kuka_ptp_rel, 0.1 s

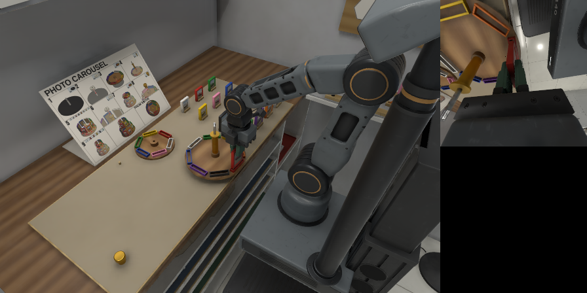R joints 1 -16 142 0 54 94, 301 -4 121, 0 0 -100, -100 8 0, 9. Torso joints 443. Base. Camera -9 590 770, 39 -61 -69, -85 -53 -1

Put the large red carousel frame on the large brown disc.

PTP_REL {A1 -0.02, A2 0.34, A3 0.22, A4 0.00, A5 -0.56, A6 0.02}
GRIP(0.0)
